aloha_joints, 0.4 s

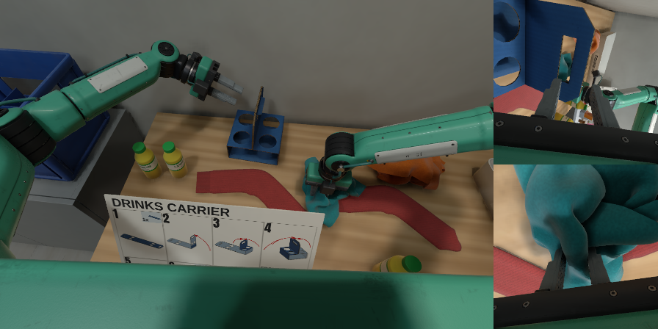R joints 89 41 -126 114 -109 58 -91, 465 -206 30, 1 -1 -100, -16 -99 1, 28. L joints 68 32 -74 71 134 -63 10, 675 54 217, -14 -89 -43, -6 -43 90, 39. Torso joints 703. Base. Camera 125 3 681, 56 2 -83, 3 -100 0
[1.181, 0.562, -1.299, 1.245, 2.337, -1.102, 0.177, 0.36, 1.554, 0.719, -2.204, 1.996, -1.905, 1.008, -1.591, 0.25, 0.703, 0.000, 0.000, 0.000]

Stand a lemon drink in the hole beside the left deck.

[1.182, 0.560, -1.299, 1.243, 2.337, -1.103, 0.178, 0.36, 1.564, 0.728, -2.198, 2.003, -1.884, 1.011, -1.606, 0.16, 0.702, 0.000, 0.000, 0.000]
